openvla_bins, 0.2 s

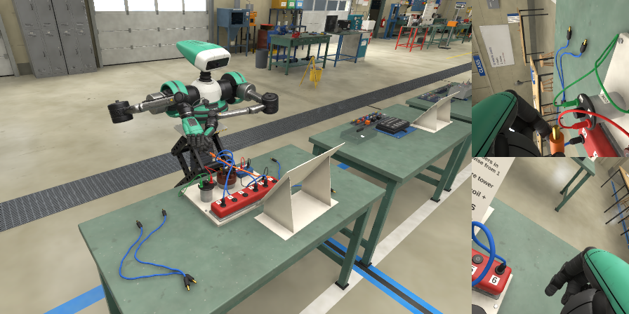R -165 -38 1292, -2 88 48, 52 42 -74, 16, tips 15 25 124, 15 68 126, 6 44 74, -10 40 66, -21 39 59. L -118 -15 1495, 48 84 -26, 77 -26 58, 3, tips 16 -34 124, 16 -60 125, 6 -45 62, -10 -43 56, -22 -42 51. Base. Camera 917, 4 -88 -48

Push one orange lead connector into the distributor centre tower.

128 128 128 128 128 128 41 128 128 128 128 128 128 128 128 128 128 128 128 128 128 128 128 128 128 128 128 128 0 128 128 128 128 128 128 128 128 128 128 128 128 128 128 128 128 128 128
